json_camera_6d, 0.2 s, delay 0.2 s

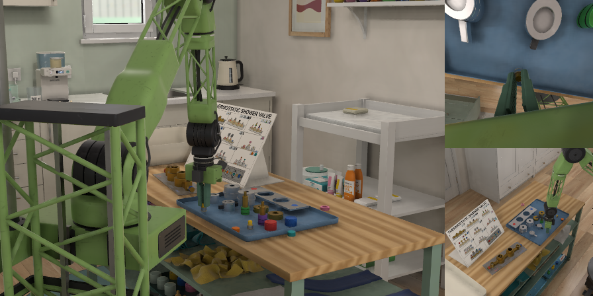R -59 190 2089, 0 98 20, 85 10 -52, 11. Base. Camera 628, 0 -98 -20
{"arm": {"position": [-0.059, 0.190, 2.089], "rotation": [0.531, -0.171, 0.830, 0.847, 0.104, -0.521], "gripper": 0.011}, "base": [0.000, 0.000, 0.000]}

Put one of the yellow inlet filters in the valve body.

{"arm": {"position": [-0.080, 0.127, 2.148], "rotation": [0.531, -0.172, 0.830, 0.847, 0.104, -0.521], "gripper": 0.006}, "base": [0.000, 0.000, 0.000]}
